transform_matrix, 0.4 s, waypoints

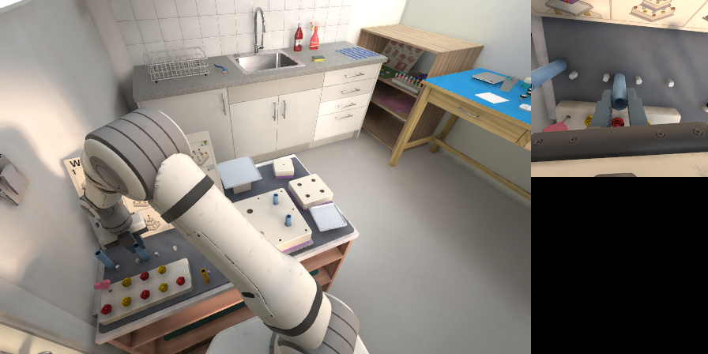R 490 364 89, 0 0 -100, 20 -98 0, 19. Base. Camera 1 120 744, 68 -26 -69, -36 -93 0
matrix: 0.980 0.199 0.003 0.490 0.199 -0.980 -0.002 0.364 0.002 0.003 -1.000 0.089; gripper: 0.019
base: 0.000 0.000 0.000

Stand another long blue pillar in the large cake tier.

matrix: 0.980 0.199 0.004 0.490 0.199 -0.980 -0.001 0.363 0.004 0.002 -1.000 0.103; gripper: 0.013
